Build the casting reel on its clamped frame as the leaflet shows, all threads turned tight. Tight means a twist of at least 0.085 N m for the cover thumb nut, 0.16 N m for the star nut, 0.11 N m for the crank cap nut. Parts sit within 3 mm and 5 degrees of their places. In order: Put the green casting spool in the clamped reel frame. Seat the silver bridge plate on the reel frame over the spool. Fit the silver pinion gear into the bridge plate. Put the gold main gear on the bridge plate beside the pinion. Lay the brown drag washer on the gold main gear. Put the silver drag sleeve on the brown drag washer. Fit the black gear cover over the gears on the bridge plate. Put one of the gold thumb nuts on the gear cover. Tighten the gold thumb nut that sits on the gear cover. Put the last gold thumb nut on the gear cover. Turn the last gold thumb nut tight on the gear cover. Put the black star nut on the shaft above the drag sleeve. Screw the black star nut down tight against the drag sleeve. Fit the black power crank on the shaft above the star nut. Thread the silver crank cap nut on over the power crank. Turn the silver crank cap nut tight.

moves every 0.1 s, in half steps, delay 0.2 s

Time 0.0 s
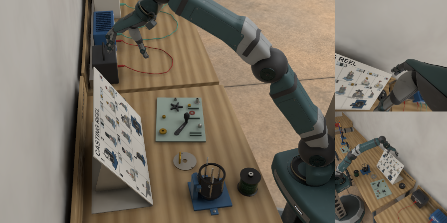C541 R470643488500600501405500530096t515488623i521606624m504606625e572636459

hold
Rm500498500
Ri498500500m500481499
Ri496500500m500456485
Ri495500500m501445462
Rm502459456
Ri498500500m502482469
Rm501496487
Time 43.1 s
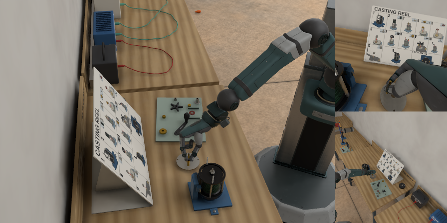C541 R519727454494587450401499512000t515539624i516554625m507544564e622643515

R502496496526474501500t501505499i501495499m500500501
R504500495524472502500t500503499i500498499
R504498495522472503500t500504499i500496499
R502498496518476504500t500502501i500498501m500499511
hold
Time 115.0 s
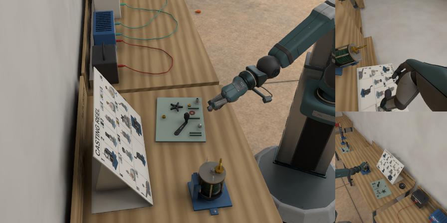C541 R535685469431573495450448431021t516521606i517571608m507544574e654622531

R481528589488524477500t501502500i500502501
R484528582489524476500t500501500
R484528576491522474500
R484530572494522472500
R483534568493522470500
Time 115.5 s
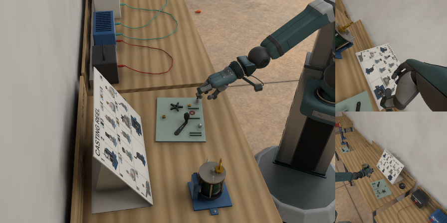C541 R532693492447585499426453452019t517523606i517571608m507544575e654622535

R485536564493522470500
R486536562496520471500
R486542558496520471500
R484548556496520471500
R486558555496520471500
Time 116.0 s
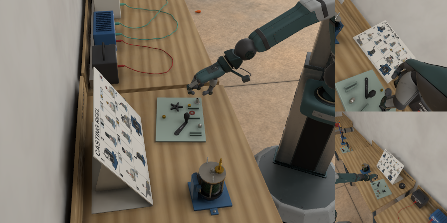C541 R529703509472596502408474471019t517523606i517571608m507544575e649623536

R488570554496520471500
R491580542498516477500
R491584529498510484500
R496570518498506491500
R499552508
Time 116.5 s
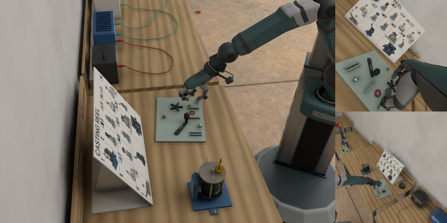C541 R527719521496600500401496487019t517523606i517571608m507544575e636629537

R501526502
R500508500
hold
hold
hold
R501518502
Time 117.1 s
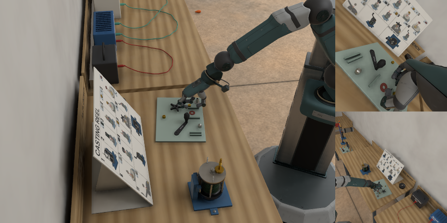C541 R526731523500600500401500490019t517523606i517571608m507544575e629632537

R501534502
R500536500
R500528500
R502516499
R500506500
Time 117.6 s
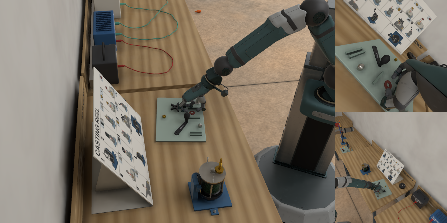C541 R526737523500600500401500490019t517523606i517571608m507544575e627634537

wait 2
Rt500505500i500495500
hold
Ri500495500
Ri501495500
hold
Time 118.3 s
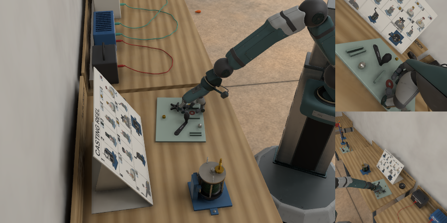C541 R526738523500600500401500490014t517526606i517567607m507544575e626634537

Rt501502500i501496501
Rt501500500i500500501
Ri500499499m500500499
Rt500502498i500497498m500500497
hold
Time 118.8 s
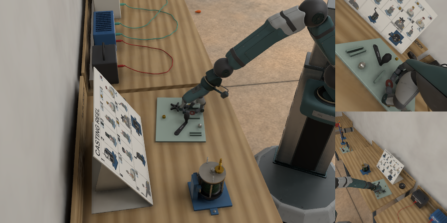C541 R526738523500600500401500490010t517528607i518563608m507544575e626634537

R500490500t500503499i501496499m500500497
R500474500m500500497
R501450494500500503500m500500497
R503426488499498506500m500500497
R505414474500494513500
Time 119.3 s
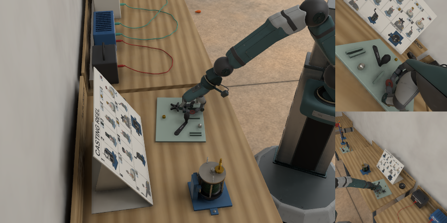C541 R526736523500600500401500490010t518529607i518563608m507544571e627633537

R509410458498492521500m500500497
R513416443496490528500
R514426432494488532500
R516436424494486532500m500501498
R517442415493484530500
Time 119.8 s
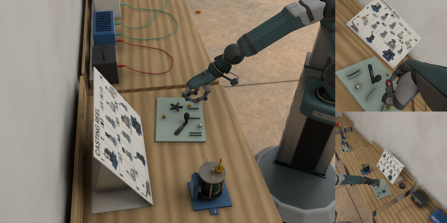C541 R528714514484599498403484484010t518529607i518563608m507544566e641626537

R518448410493482528500
R517454405492482523500
R516462401491482519500
R517466398494482515500
R515470396498482507500
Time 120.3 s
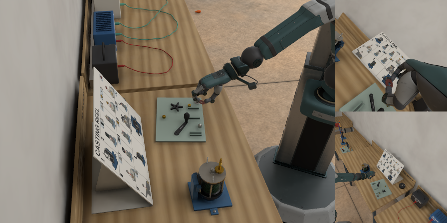C541 R531698492460591487414458472010t518529607i518563608m507545564e651623534

R514472395499482498500
R513476393504482492500
R515480392508482487500
R513484393510482480500
R511488394514484475500
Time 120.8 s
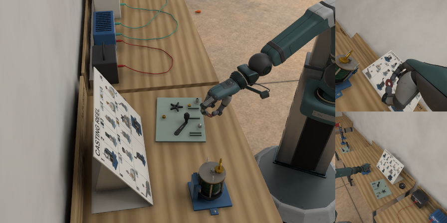C541 R534690464460589479421455458010t518529607i518563608m507545564e649624529

R511494400517486472500
R509498408519486471500
R509506418520488473500
R508512427519490476500
R506522444516492481500
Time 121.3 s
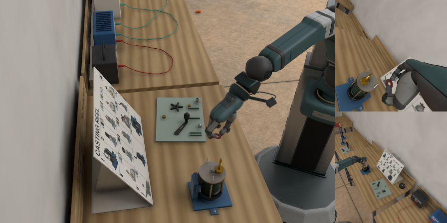C541 R538688438484598489421480442010t518529607i518563608m507545564e638632516

R504532465509496488500
R502528483504498495500
hold
hold
hold
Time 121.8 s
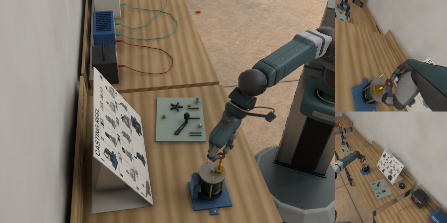C541 R539694426500600500423500436010t518529607i518563608m507545564e628644504

hold
hold
R501502502500496503500
R501506502502492506500
R503506500503490508500
R503506500503490508500
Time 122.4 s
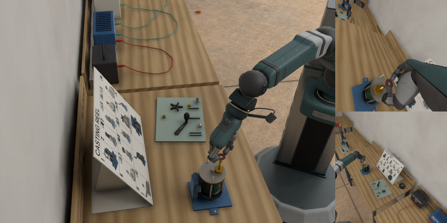C541 R540695426498600500424499435010t518529607i518563608m507545564e628644504

R501512502
R500522500
R499526498
R500524500
R500520500
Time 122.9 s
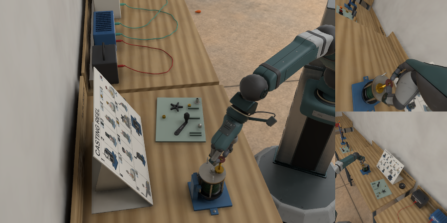C541 R540699426494600502428497431010t518529607i518563608m507545564e629642504

R500522500
R500526500
R500526500
R500522500
R500514500
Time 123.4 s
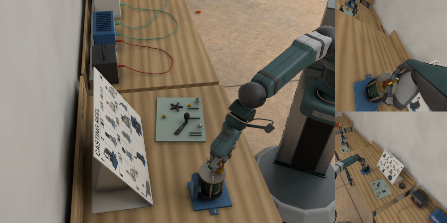C541 R540705426494600502428497431010t518529607i518563608m507545564e629643504

R500506500
Rt498502499
Rt499501499i500496498m500499501
Rt499500499m500499502
R501500502
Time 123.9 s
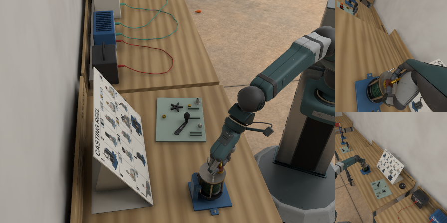C541 R540708426494600502428497431010t517529607i518563608m507545564e628643504

Rm500500502
hold
Rt500501499
Ri501497499
R500500500t500501500i500499500
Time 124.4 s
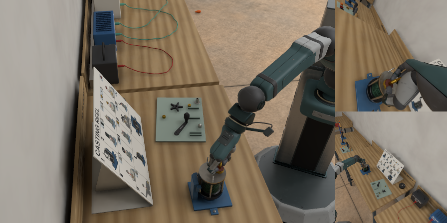C541 R540708426494600502428497431010t517528606i518563608m507544567e628643504

Rt500499500i500501500
Rt499496500i499503500
Rt499495501i499505500
Rt500497500
hold
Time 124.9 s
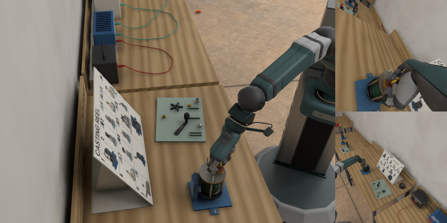C541 R540708426494600502428497431013t516526606i517565608m507544567e628643504

Rm500500499
R500496500
R500474500
R500448503
R501428514496502505500i500501500m500499503
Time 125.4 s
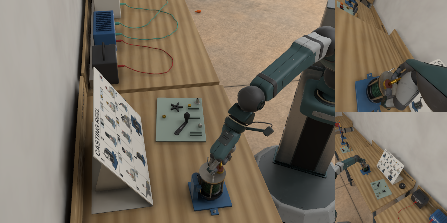C541 R540707426494600502428497431017t517524606i517568608m507544566e628643504

R500426530493504510500m500499505
R499444556486508518500m500500506
R499472576481512524500m499500505
R500488587477514527500
R499494593480514527500
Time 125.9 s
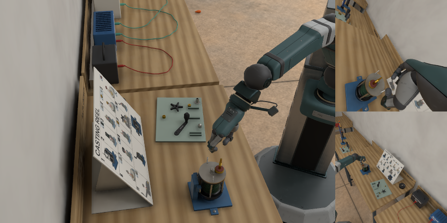C541 R539691434484599494426484434017t517524606i517569608m507543572e634636511

R498500601482516526500m500500501
R497504607482518526500
R497506610485518521500
R493510612489520516500
R492514613493520510500
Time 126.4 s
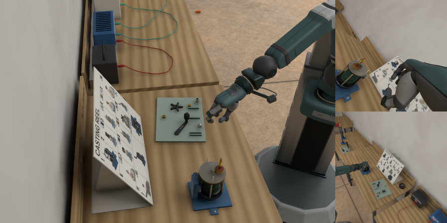C541 R538690460458589480426454451017t517524606i517569608m506543574e650624527

R493516612496520505500
R492516610499522498500
R489518610500522493500
R488522611502522486500
R488526608506522481500
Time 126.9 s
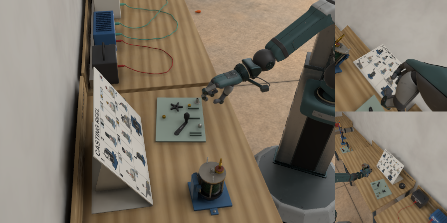C541 R537693490450585484421448469017t517524606i517569608m506543574e657621536

R487528607507522475500
R487532604506522471500
R487536597503520468500
R488538591503520468500
R489546586502518466500
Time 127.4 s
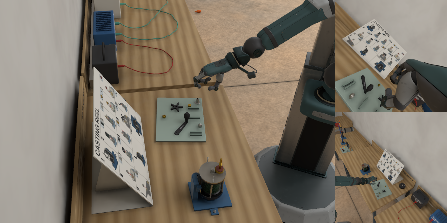C541 R535701517467594496407467485017t517524606i517569608m506543574e656621539

R490554580502516466500
R490566567501514472500
R492576553501512477500
R497568532500506487500
R498552514501502494500
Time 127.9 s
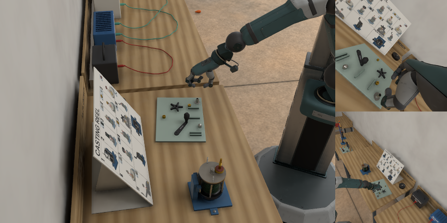C541 R533717537496600500400496499017t517524606i517569608m506543574e644625541

R501528504
hold
R501500502
hold
hold
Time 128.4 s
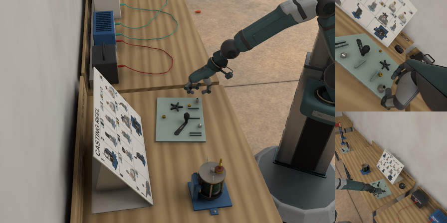C541 R533726540500600500400500501017t517524606i517569608m506543574e637628542

R500500500
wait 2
R500524500t500501500i500498499
R499546498t501504499i501496498m500500498
R497550500t500501500i500499500m500501500
R500540500t500503499i500498499m500500499
R500522500t501503501i500498501m500500501
